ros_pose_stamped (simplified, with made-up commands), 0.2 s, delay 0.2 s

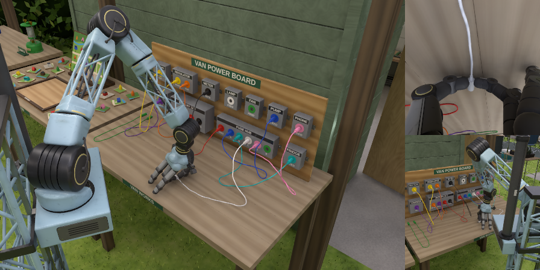R 468 246 5, -13 21 -97, -96 -26 7, 7, tips 0 -19 157, 30 116 164, 0 12 160, -30 106 171. Base. Camera 178 -888 985, 29 79 -54, 94 -34 1
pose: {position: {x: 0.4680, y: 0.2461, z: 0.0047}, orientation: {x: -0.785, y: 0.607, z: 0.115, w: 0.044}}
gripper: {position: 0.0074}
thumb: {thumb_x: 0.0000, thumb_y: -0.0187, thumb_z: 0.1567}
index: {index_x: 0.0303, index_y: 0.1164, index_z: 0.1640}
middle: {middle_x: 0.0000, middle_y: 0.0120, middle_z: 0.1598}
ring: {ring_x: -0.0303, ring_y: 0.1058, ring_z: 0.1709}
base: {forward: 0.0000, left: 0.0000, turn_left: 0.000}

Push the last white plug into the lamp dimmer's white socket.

pose: {position: {x: 0.4675, y: 0.2462, z: 0.0466}, orientation: {x: -0.782, y: 0.611, z: 0.116, w: 0.048}}
gripper: {position: 0.0000}
thumb: {thumb_x: 0.0000, thumb_y: 0.0017, thumb_z: 0.1453}
index: {index_x: 0.0303, index_y: 0.1038, index_z: 0.1728}
middle: {middle_x: 0.0000, middle_y: -0.0186, middle_z: 0.1372}
ring: {ring_x: -0.0303, ring_y: 0.0947, ring_z: 0.1764}
